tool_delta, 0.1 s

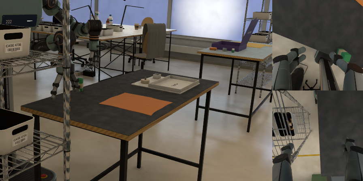R -288 411 1426, 0 100 0, 51 0 86, 126, tips 0 -75 146, 12 74 147, -12 74 147. L -236 401 2010, 0 100 0, -17 0 -99, 64, tips 0 41 145, 12 -40 147, -12 -40 147. Base. Camera 533, 1 26 96, 100 -5 0

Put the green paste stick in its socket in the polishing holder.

R500500500 L500500500500500500501t500500500i500499500m500500500 B500493501
